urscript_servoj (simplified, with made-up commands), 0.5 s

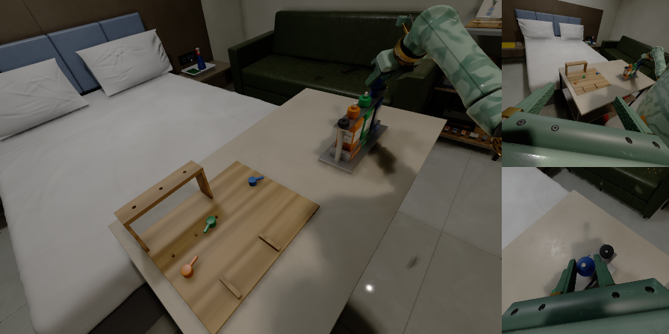R joints -24 16 98 99 56 -91 -156, -75 -757 197, 7 -63 -78, -99 -12 1, 32. L joints 38 51 -25 125 -93 69 -54, 395 108 425, 14 -93 -35, -99 -13 -6, 110. Torso joints 434. Base. Camera 350 -117 509, -1 -74 -67, -99 12 -12
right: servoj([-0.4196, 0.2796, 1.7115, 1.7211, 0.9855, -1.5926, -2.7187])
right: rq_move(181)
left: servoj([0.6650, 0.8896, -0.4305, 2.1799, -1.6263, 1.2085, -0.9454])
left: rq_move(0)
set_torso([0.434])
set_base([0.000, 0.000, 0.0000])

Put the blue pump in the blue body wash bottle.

right: servoj([-0.4180, 0.2667, 1.7073, 1.7169, 0.9780, -1.5720, -2.7318])
right: rq_move(255)
set_base([0.000, 0.000, 0.0001])
